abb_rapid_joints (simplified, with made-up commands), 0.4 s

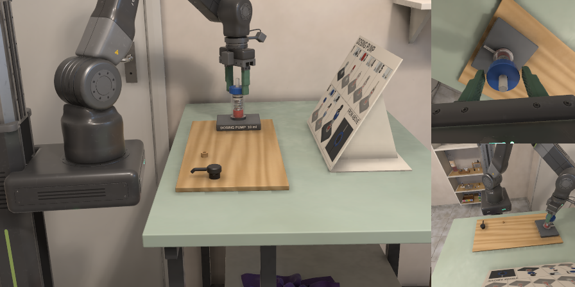R joints -45 36 90 0 54 -168, 443 292 125, 0 0 -100, 55 -84 0, 60. Torso joints 492. Camera 279 -1280 475, 6 95 -31, 100 -7 -3
MoveAbsJ [-45.0,36.0,89.6,0.2,54.4,-168.4], v10, fine, tool0;
g_MoveTo 60.1;
Set_torso [491.6];

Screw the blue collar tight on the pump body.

MoveAbsJ [-45.1,36.0,89.4,0.2,54.6,-166.2], v10, fine, tool0;
g_MoveTo 44.1;
